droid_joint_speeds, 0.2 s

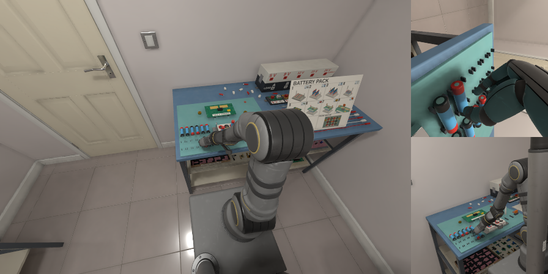R joints 3 10 1 139 -82 -31 -18, 441 68 45, 65 -13 -75, 1 99 -16, 12, tips 13 22 104, 13 57 105, 5 36 62. Torso joints 487. Base. Camera 13 146 651, 60 -11 -79, -18 -98 0

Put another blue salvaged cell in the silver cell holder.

[-0.01, 0.01, 0.01, 0.01, 0.09, 0.02, -0.12, 0.85, 0.000, 0.000, 0.000, 0.000, 0.000, 0.000, 0.000, 0.000, 0.000, 0.000, 0.000, 0.000, 0.00]
